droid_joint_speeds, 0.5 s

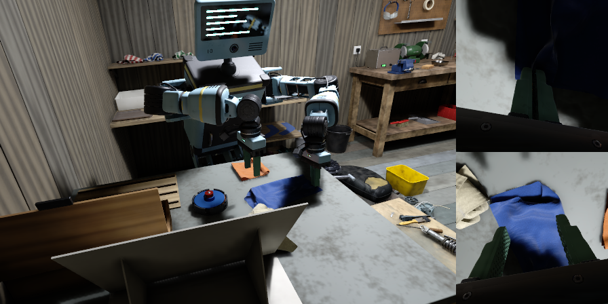R joints 137 25 -104 81 -74 85 145, 582 -132 129, 1 1 -100, -100 1 -1, 55. L joints 126 18 -106 74 -86 73 -41, 626 101 28, 13 -2 -99, -99 10 -13, 3. Torso joints 362. Base. Camera 1285 -496 558, -84 34 -42, 40 91 -7

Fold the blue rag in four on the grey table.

[0.00, 0.00, 0.00, 0.00, 0.00, 0.00, 0.00, 0.50, -0.04, 0.00, -0.02, 0.01, -0.03, -0.04, 0.02, 0.84, 0.000, 0.000, 0.000, 0.000]
